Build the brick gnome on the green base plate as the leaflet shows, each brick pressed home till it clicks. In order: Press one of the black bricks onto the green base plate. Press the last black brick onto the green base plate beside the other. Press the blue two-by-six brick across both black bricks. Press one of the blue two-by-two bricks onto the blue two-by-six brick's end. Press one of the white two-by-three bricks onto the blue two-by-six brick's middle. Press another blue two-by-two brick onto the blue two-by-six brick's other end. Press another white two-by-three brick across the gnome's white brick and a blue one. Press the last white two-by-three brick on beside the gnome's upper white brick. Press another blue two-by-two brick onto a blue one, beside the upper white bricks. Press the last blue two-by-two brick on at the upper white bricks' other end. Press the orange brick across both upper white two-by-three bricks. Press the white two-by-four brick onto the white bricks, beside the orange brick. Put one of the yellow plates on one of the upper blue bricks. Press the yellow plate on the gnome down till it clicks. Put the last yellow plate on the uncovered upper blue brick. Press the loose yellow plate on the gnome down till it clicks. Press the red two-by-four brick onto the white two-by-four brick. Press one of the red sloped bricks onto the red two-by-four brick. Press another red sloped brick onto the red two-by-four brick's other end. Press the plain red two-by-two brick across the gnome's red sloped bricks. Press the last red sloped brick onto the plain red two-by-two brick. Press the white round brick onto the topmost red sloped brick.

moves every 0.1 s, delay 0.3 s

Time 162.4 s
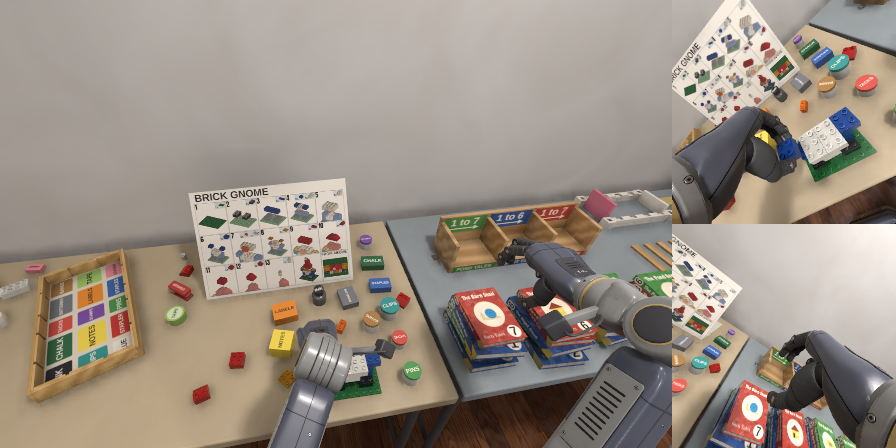C540 R580610345493590543486456589059t515510624i524583625m507584625r490540566l479539560e557635265 L496662336500600500515500401027t514475624i524434626m506433625r490457556l478458551e474631238

hold
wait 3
L503500499501498499500
L506502499501496499500
L505506498
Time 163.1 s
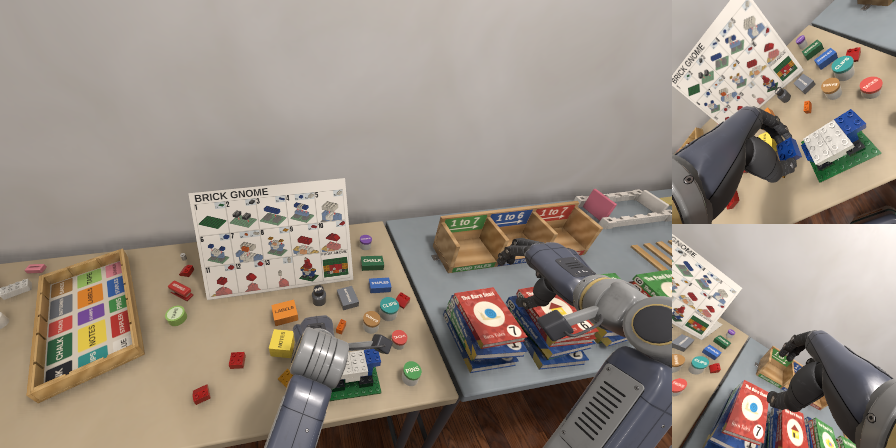C540 R580610345493590543486456589059t515510624i524583625m507584625r490540566l479539560e557635265 L495660336500600500515500401027t514475624i524434626m506433625r490457556l478458551e475631239

L502510498
L501512499500499500500
L501510500
L501507499
